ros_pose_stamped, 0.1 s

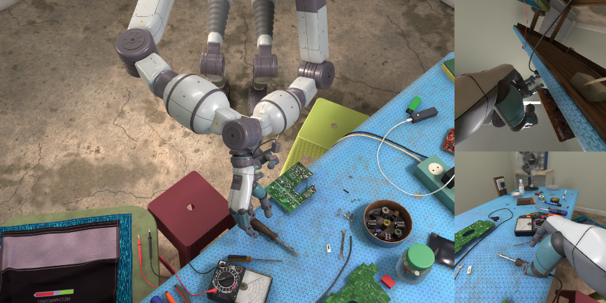R 1067 97 69, 26 47 -84, 87 -50 -1, 31, tips 21 23 153, 22 93 155, 8 55 93. L 862 115 13, 57 58 58, -72 70 0, 12, tips 24 -35 133, 26 -81 135, 8 -54 93. Camera 1746 44 1397, -56 -3 -83, -6 100 0
right_pose: {position: {x: 1.0669, y: 0.0967, z: 0.0687}, orientation: {x: -0.832, y: -0.478, z: -0.241, w: 0.146}}
right_gripper: {position: 0.0310}
right_thumb: {thumb_x: 0.0213, thumb_y: 0.0226, thumb_z: 0.1534}
right_index: {index_x: 0.0219, index_y: 0.0934, index_z: 0.1546}
right_middle: {middle_x: 0.0082, middle_y: 0.0545, middle_z: 0.0925}
left_pose: {position: {x: 0.8619, y: 0.1150, z: 0.0131}, orientation: {x: -0.178, y: 0.423, z: 0.344, w: 0.819}}
left_gripper: {position: 0.0123}
left_thumb: {thumb_x: 0.0242, thumb_y: -0.0349, thumb_z: 0.1333}
left_index: {index_x: 0.0261, index_y: -0.0811, index_z: 0.1349}
left_middle: {middle_x: 0.0083, middle_y: -0.0541, middle_z: 0.0933}

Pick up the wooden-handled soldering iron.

right_pose: {position: {x: 1.0599, y: 0.0978, z: 0.0547}, orientation: {x: -0.846, y: -0.452, z: -0.245, w: 0.139}}
right_gripper: {position: 0.0305}
right_thumb: {thumb_x: 0.0214, thumb_y: 0.0221, thumb_z: 0.1534}
right_index: {index_x: 0.0214, index_y: 0.0930, index_z: 0.1546}
right_middle: {middle_x: 0.0081, middle_y: 0.0546, middle_z: 0.0925}
left_pose: {position: {x: 0.8618, y: 0.1150, z: 0.0131}, orientation: {x: -0.179, y: 0.424, z: 0.344, w: 0.819}}
left_gripper: {position: 0.0124}
left_thumb: {thumb_x: 0.0246, thumb_y: -0.0344, thumb_z: 0.1332}
left_index: {index_x: 0.0259, index_y: -0.0811, index_z: 0.1347}
left_middle: {middle_x: 0.0083, middle_y: -0.0546, middle_z: 0.0932}
